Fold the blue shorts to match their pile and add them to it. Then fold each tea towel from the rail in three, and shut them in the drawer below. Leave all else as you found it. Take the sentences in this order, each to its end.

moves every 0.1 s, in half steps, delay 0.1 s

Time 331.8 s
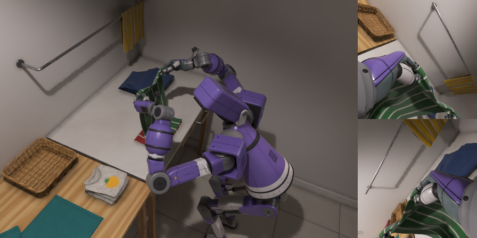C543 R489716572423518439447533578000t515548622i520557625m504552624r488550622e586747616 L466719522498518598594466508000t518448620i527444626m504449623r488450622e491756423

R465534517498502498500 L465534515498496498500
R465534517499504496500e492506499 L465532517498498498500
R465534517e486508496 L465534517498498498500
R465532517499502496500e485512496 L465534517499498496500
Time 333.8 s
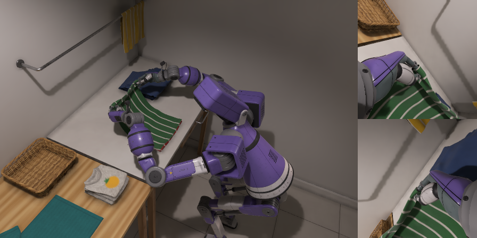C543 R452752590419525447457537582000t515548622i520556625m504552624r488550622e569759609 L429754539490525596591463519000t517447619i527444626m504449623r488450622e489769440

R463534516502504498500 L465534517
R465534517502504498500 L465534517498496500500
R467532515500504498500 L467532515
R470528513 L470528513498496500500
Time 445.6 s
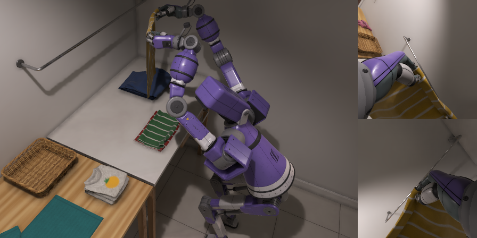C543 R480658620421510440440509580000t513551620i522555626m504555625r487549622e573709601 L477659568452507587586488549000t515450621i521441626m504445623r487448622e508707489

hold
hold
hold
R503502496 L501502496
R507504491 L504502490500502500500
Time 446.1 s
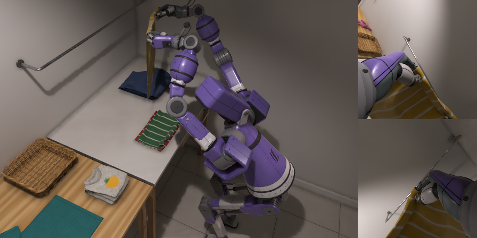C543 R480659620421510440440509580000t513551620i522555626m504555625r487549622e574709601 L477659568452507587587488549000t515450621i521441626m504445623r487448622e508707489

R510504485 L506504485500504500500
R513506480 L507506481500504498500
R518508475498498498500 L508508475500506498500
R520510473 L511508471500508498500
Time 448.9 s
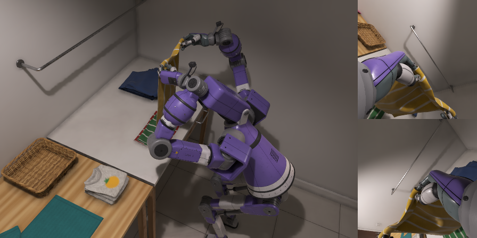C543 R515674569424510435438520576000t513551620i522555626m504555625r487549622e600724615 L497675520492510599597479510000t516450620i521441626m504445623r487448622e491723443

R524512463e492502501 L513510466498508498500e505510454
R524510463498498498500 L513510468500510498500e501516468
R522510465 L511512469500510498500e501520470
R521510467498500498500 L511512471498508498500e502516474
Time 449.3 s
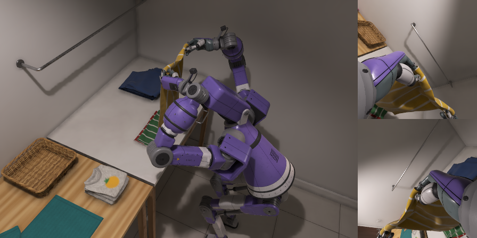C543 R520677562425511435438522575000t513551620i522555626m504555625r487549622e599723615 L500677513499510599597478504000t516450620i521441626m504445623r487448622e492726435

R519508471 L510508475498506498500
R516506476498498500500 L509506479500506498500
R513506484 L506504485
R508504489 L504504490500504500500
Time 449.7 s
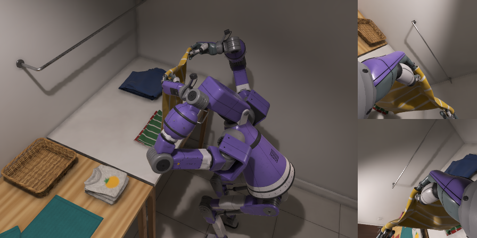C543 R524678556425510434437523574000t513551620i522555626m504555625r487549622e599723615 L502678509503510599597476500000t516450620i521441626m504445623r487448622e492728432

R505502495500500498500e492498499
hold
L500500500
hold
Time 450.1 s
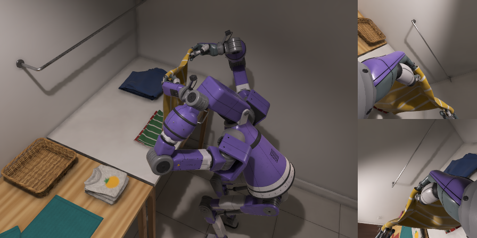C543 R524679556425511434438524575000t513551620i522555626m504555625r487549622e598722615 L502679508504510599597477499000t516450620i521441626m504445623r487448622e492729431

hold
hold
hold
hold
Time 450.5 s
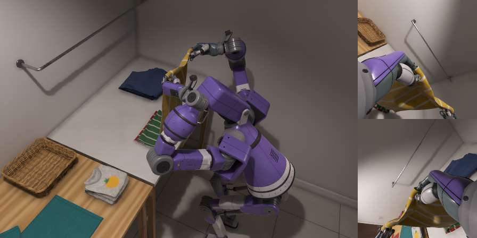C543 R524679556426511434438523574000t513551620i522555626m504555625r487549622e598722615 L502679508504511599597477499000t516450620i521441626m504445623r487448622e492729431

hold
hold
hold
hold
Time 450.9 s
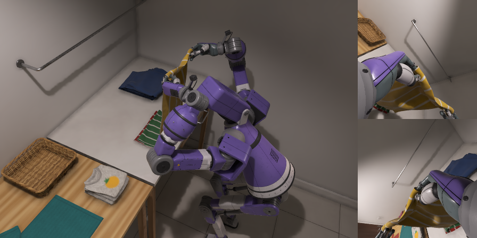C543 R524679556426511434438523575000t513551620i522555626m504555625r487549622e598722615 L502679508504511599597477499000t516450620i521441626m504445623r487448622e492729431

hold
hold
hold
hold
R500502498 L500502498
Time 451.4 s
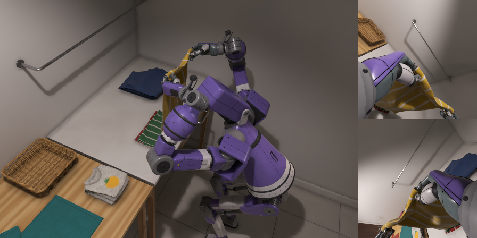C543 R524679556425511434438523575000t513551620i522555626m504555625r487549622e598722615 L502679508504511599597477499000t516450620i521441626m504445623r487448622e492729431

R500506498 L501506496
R500512498 L501510496
R500516498 L501514496
R500520498 L499518494
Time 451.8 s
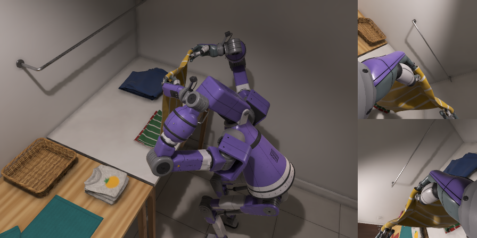C543 R525681555425511434438523575000t513551620i522555626m504555625r487549622e599724615 L502681507504511599597477499000t516450620i521441626m504445623r487448622e492730430

R500522498 L499522492
R501524496 L499522492
R501524496 L499522492
R500526498 L499522494
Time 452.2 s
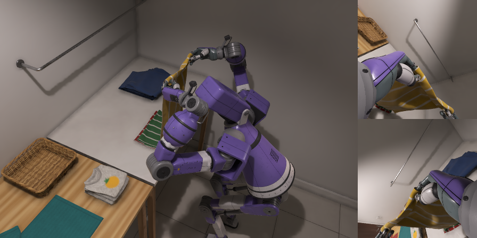C543 R525686555425511434438523575000t513551620i522555626m504555625r487549622e601726616 L502685506504510599597477499000t516450620i521441626m504445623r487448622e492734427

R498524500 L499522494
R500522502498500500500 L499522496
R500522502 L498520498498498500500
R498520502 L498518500
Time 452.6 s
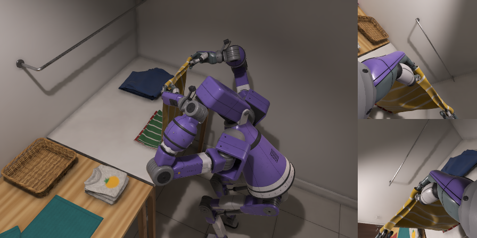C543 R524691555425510434438524574000t513551620i522555626m504555625r487549622e603729617 L502690505503511599597477499000t516450620i521441626m504445623r487448622e493738424

R496520501 L496518501
R491518505 L491518503
R489518506500502498500 L487518504
R485518506 L485518508500500498500
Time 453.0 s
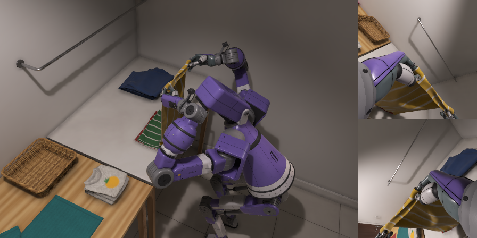C543 R523694555425510434438524574000t513551620i522555626m504555625r487549622e604731617 L500693505503511599597477500000t516450620i521441626m504445623r487448622e493740423

R483516507 L482518509
R480516511 L480516509498498498500
R478514511 L478514509
R478512511500502500500 L476514510
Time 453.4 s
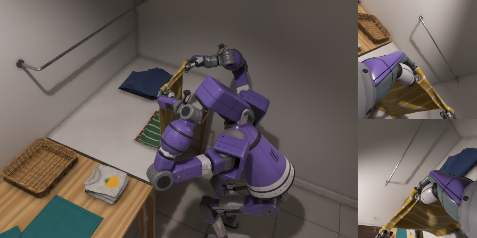C543 R519698557425511435438525575000t513551620i522555626m504555625r487549622e604733618 L496697507502512599597475501000t516450620i521441626m504445623r487448622e493744423

R478512511500502498500 L476512510
R480510509 L480510509
R485508508 L485508508
R487506506 L487506506
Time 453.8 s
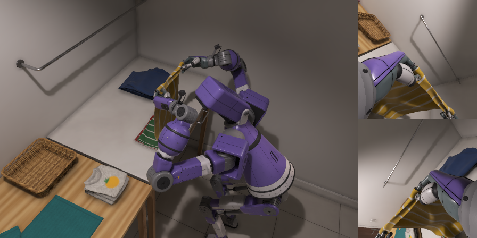C543 R515700559425512435439525575000t513551620i522555626m504555625r487549622e602734618 L492699509502512599597475501000t516450620i521441626m504445623r487448622e493747423

R491504505 L491504505500498500500
R495502503 L495502503
hold
hold
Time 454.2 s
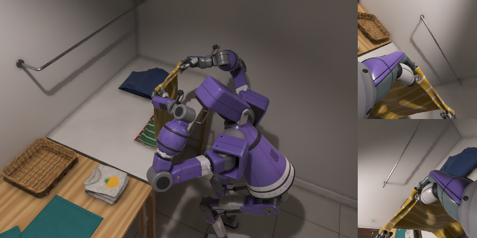C543 R513701560425511435439525575000t513551620i522555626m504555625r487549622e602735618 L490700510501512599597475502000t516450620i521441626m504445623r487448622e493748423

hold
hold
hold
hold
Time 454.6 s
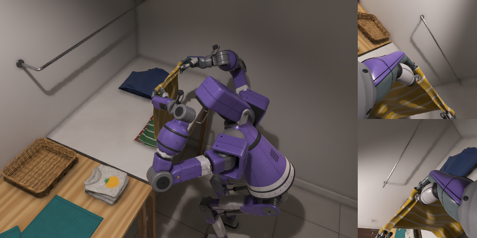C543 R513701560425511435439525575000t513551620i522555626m504555625r487549622e602735618 L490700510501512599597475502000t516450620i521441626m504445623r487448622e493748423

hold
hold
hold
hold
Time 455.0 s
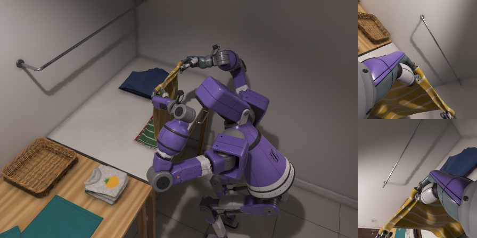C543 R513701560425511435439525575000t513551620i522555626m504555625r487549622e602735618 L490700510501512599597475502000t516450620i521441626m504445623r487448622e493748423

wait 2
R496502501 L496502501
R491504505 L491504503
R485506506498502498500e500496500 L485506506
R480508509e496498499 L480508509
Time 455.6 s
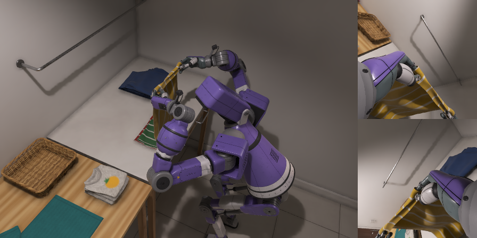C543 R512702561425512435439525575000t513551620i522555626m504555625r487549622e602736618 L489700510501512599597475502000t516450620i521441626m504445623r487448622e493749423

R476510510500502500500 L476510510498498498500
R474512512500502500500 L474512512
R474512514500502498500 L472512514
R472514514500502498500 L470514513500498500500
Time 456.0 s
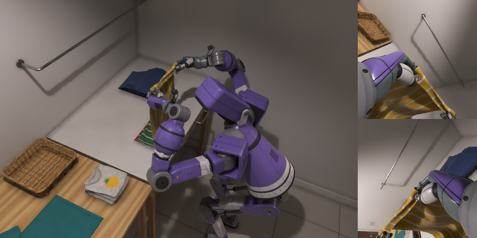C543 R506704563424512437441526576000t513551620i522555626m504555625r487549622e599736618 L483703513501513599597474503000t516450620i521441626m504445623r487448622e492751425

R472514514500502498500 L472512514
R472512514500504498500 L474512514498498500500
R472512514 L472514514498498498500
R472512514 L472514512498498498500
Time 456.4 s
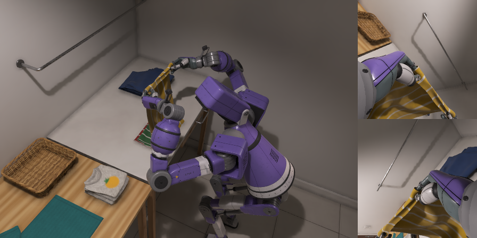C543 R500707566423513438443526577000t514551620i522555626m504555625r487549622e596738618 L477706516499514599596474504000t516450620i521441626m504445623r487448622e491754427

R472514512498502498500 L470512511
R474514512 L472512512500498500500
R476512512 L474512512
R478510511500502500500 L480510511500498500500
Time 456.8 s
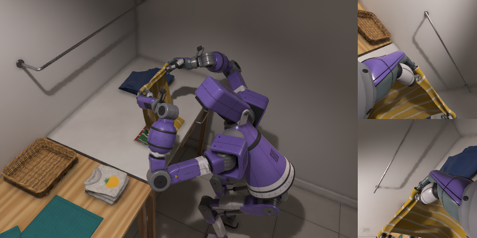C543 R494710569422514438443528578000t514551620i522555626m504555625r487549622e593739618 L471709519498514599596473505000t516450620i521441626m504445623r487448622e491756428

R485506508 L485506508
R489504504500502498500 L489504504
L494502501
hold
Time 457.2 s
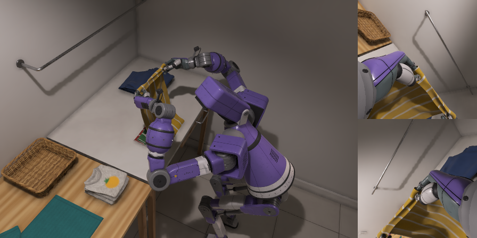C543 R491711570422515439444528578000t514551620i522555626m504555625r487549622e591740617 L468710520498514599596473506000t516450620i521441626m504445623r487448622e491757429

R500500500
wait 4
R500500502 L498500502
R497500504 L496500501498498500500
R493500503 L493500503
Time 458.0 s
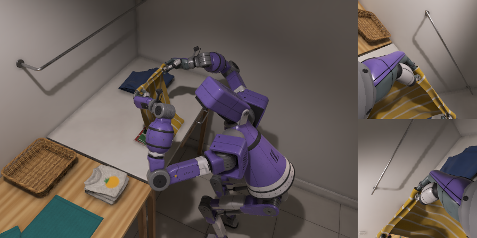C543 R491711570422515439445528578000t514551620i522555626m504555625r487549622e591740617 L468710520498514599596473506000t516450620i521441626m504445623r487448622e491757429

R491500503 L491498505
R491500505502502500500 L487498506
R491500505e500494500 L487498506500498500500
R491498505 L489498506
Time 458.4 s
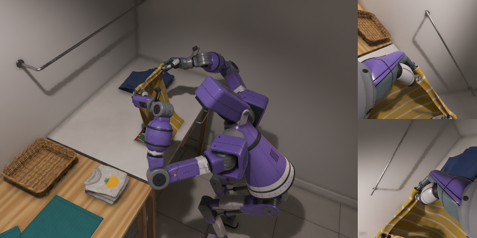C543 R489711571421515440445527579000t514551620i522555626m504555625r487549622e590740617 L466709522497515599596473507000t516450620i521441626m504445623r487448622e490756431

R491498507 L489498506
R489502504 L487500506
R489502504 L489500506500498500500
R493500503500502500500 L491500505
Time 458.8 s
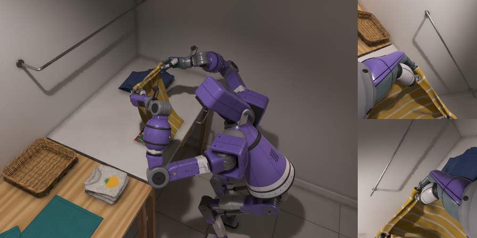C543 R487711572421515440445527579000t514551620i522555626m504555625r487549622e590739617 L463709523496515599596473508000t516450620i521441626m504445623r487448622e490756432

R497498504 L493498503
hold
L500500500
R500500500
hold
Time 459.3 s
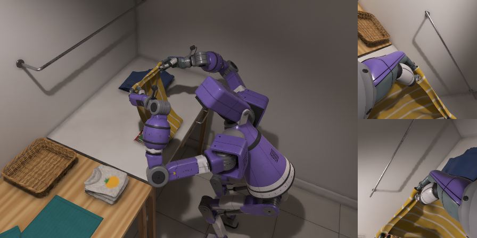C543 R487711573421515441446527580000t514551620i522555626m504555625r487549622e589739617 L462709523495515599596473509000t516450620i521441626m504445623r487448622e490756433

hold
hold
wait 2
R498500502 L496500501
R494500501 L493500503498500500500
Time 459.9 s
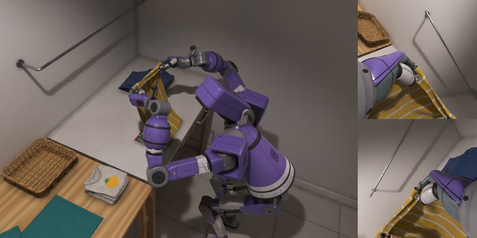C543 R487711573421515441446527580000t514551620i522555626m504555625r487549622e589739617 L462709523495515599596473509000t516450620i521441626m504445623r487448622e490756433

R491500503 L489500504
R490500502 L487500504
R489500504 L485500504500498500500
R489500504502502500500 L485500504
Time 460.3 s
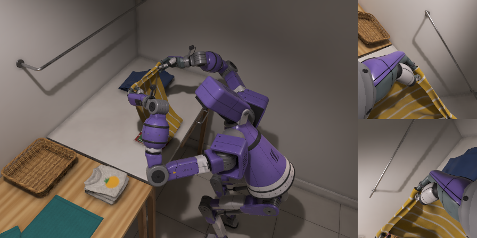C543 R485711573421515441446527580000t514551620i522555626m504555625r487549622e588739617 L460709524495516599596473509000t516450620i521441626m504445623r487448622e489755434

R489500504 L487498506
R490498502500502500500 L487498506500498500500
R491500503 L489500504
R493500503 L491500503
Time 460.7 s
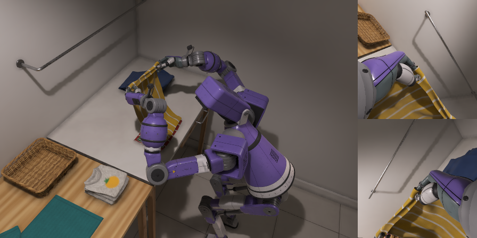C543 R483711574420515442447526580000t514551620i522555626m504555625r487549622e586739616 L457709525494516599596473510000t516450620i521441626m504445623r487448622e489755436

hold
hold
hold
hold
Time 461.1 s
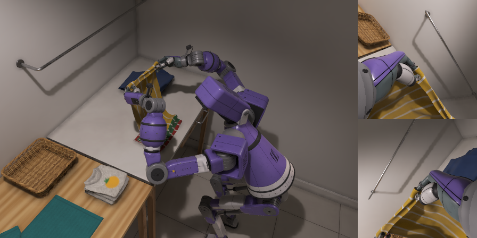C543 R482711574420515442447526580000t514551620i522555626m504555625r487549622e585739616 L456709526494516599596473510000t516450620i521441626m504445623r487448622e489755436

hold
hold
hold
hold
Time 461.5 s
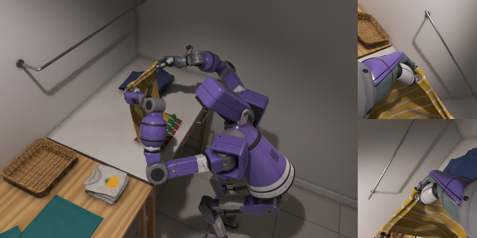C543 R482711574420515442447526580000t514551620i522555626m504555625r487549622e585739616 L456709526494516599596473510000t516450620i521441626m504445623r487448622e489755436

hold
hold
hold
hold
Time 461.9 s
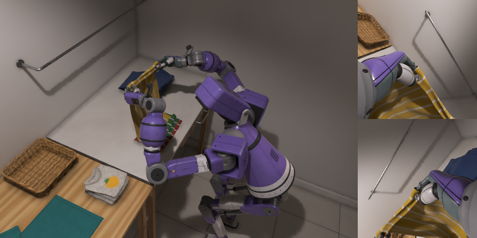C543 R482711574420515442447526580000t514551620i522555626m504555625r487549622e585739616 L456709526494516599596473510000t516450620i521441626m504445623r487448622e489755436

hold
hold
hold
hold
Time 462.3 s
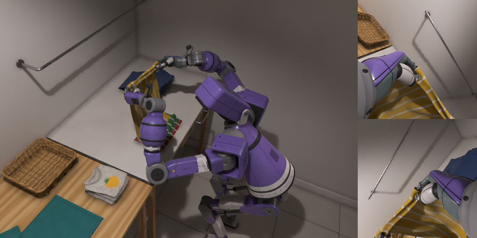C543 R482711574420515442447526580000t514551620i522555626m504555625r487549622e585739616 L456709526494516599596473510000t516450620i521441626m504445623r487448622e489755436

hold
Le502490488
Le507472469
Le511460453
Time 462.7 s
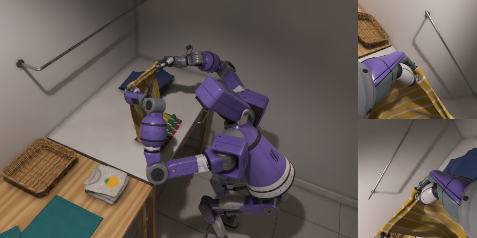C543 R482711574420515442447526580000t514551620i522555626m504555625r487549622e585739616 L456709526494516599596473510000t516450620i521441626m504445623r487448622e489754435

Le513456454
Le515456458
Le516456462
Le515460468
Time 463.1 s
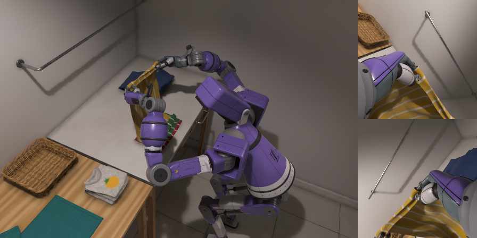C543 R482711574420515442447526580000t514551620i522555626m504555625r487549622e585739616 L456709526494516599596473511000t516450620i521441626m504445623r487448622e492743424

Le515458470
Le516466476
hold
hold
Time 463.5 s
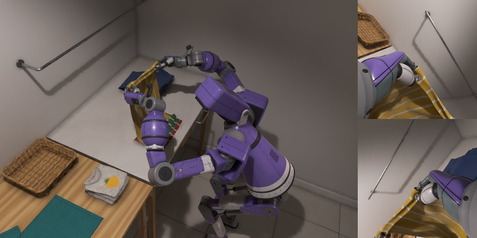C543 R482710574420515442447526580000t514551620i522555626m504555625r487549622e585739616 L456709526494516599596473510000t516450620i521441626m504445623r487448622e495737420

hold
hold
hold
hold
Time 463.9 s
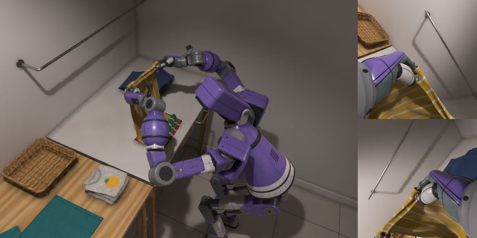C543 R482711574420515442447526580000t514551620i522555626m504555625r487549622e585739616 L456709526494516599596473510000t516450620i521441626m504445623r487448622e495737420

hold
hold
hold
R504494499 L504494499
R507488497 L509490495
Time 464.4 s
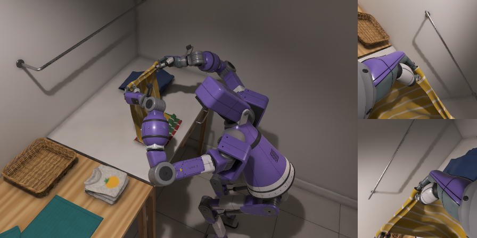C543 R482710574420515442447526580000t514551620i522555626m504555625r487549622e585739616 L456709526494516599596473510000t516450620i521441626m504445623r487448622e495737420

R511482496500498500500 L513482494502502500500
R511478496 L513478492
R510472498500498502500 L515472492502504502500
R511468496 L515468494
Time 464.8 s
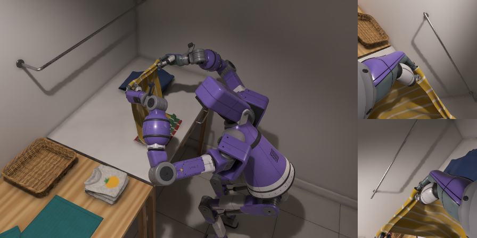C543 R484705573421515441446526580000t514551620i522555626m504555625r487549622e585737616 L459704524495515599596473509000t516450620i521441626m504445623r487448622e495735419

R510466498500498502500 L513468496502504502500
R508464501500496502500 L510466498
R504466503500496502500e501480496 L508468499502504502500
R502468502500498502500e499482496 L506468501502504502500e502484502
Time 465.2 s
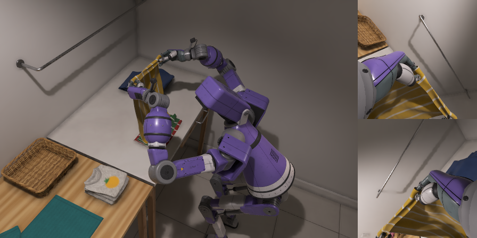C543 R486698573422514439443526578000t514551620i522555626m504555625r487549622e585734615 L462697524498514599597475506000t516450620i521441626m504445623r487448622e495733420

R501468504500498502500 L504470503504504501500e501482506
R499470504500496502500 L502468502e498486510
R495472509500496502500 L495472507502502500500
R488472512500496502500 L490472511502504502500
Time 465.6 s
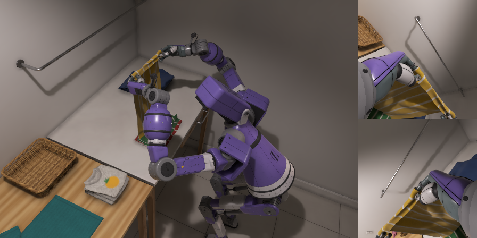C543 R485691574423512437441525577000t513551620i522555626m504555625r487549622e583732614 L462690524500512599597475503000t516450620i521441626m504445623r487448622e495730423

R484472514500496502500 L486474514502504502500
R481474515 L484474514502504500500
R481478517500498502500 L481478515502504500500
R483482516499498504500 L482482513
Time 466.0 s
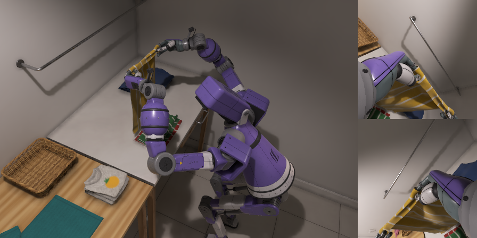C543 R482686577425512435439524575000t513551620i522555626m504555625r487549622e580730612 L459685527503511599597476500000t516450620i521441626m504445623r487448622e494728428

R486486512 L486486512
R491492509 L491490509
R495496505500500500500 L495496503502500500500
hold
